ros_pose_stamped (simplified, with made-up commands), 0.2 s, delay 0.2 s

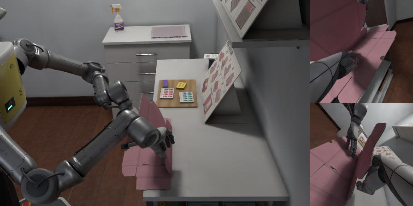R 730 -150 878, 31 12 -94, 8 98 15, 33, tips 17 41 132, 23 85 138, 6 95 135, -11 105 131. L 593 64 790, -5 -10 -99, -87 49 0, 40, tips 30 -105 101, 29 -155 105, 5 -166 109, -19 -156 106. Base. Camera 786 -1175 1659, -7 87 -48, 100 5 -5
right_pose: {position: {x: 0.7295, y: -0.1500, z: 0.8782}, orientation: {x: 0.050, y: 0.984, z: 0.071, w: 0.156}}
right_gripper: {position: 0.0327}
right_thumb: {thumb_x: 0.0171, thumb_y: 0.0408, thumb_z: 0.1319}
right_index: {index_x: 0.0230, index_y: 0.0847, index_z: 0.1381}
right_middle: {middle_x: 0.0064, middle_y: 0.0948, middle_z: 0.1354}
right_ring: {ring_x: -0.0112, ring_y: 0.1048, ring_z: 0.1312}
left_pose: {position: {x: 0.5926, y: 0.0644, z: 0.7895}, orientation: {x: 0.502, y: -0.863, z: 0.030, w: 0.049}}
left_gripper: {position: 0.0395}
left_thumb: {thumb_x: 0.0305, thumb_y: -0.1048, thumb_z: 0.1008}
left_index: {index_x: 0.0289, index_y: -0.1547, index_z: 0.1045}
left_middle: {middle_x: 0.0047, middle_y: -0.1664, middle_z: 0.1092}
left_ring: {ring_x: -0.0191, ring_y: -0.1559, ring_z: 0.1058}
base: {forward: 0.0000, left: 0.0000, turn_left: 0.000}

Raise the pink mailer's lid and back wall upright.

right_pose: {position: {x: 0.7298, y: -0.1233, z: 0.8652}, orientation: {x: 0.031, y: 0.985, z: 0.045, w: 0.162}}
right_gripper: {position: 0.0561}
right_thumb: {thumb_x: 0.0129, thumb_y: 0.0149, thumb_z: 0.1341}
right_index: {index_x: 0.0259, index_y: 0.0881, index_z: 0.1322}
right_middle: {middle_x: 0.0064, middle_y: 0.0866, middle_z: 0.1354}
right_ring: {ring_x: -0.0112, ring_y: 0.0875, ring_z: 0.1312}
left_pose: {position: {x: 0.5869, y: 0.0668, z: 0.7743}, orientation: {x: 0.501, y: -0.862, z: -0.008, w: 0.078}}
left_gripper: {position: 0.0247}
left_thumb: {thumb_x: 0.0307, thumb_y: -0.1048, thumb_z: 0.1008}
left_index: {index_x: 0.0287, index_y: -0.1551, index_z: 0.1043}
left_middle: {middle_x: 0.0037, middle_y: -0.1404, middle_z: 0.1311}
left_ring: {ring_x: -0.0181, ring_y: -0.1506, ring_z: 0.1114}
base: {forward: -0.0001, left: -0.0001, turn_left: 0.000}
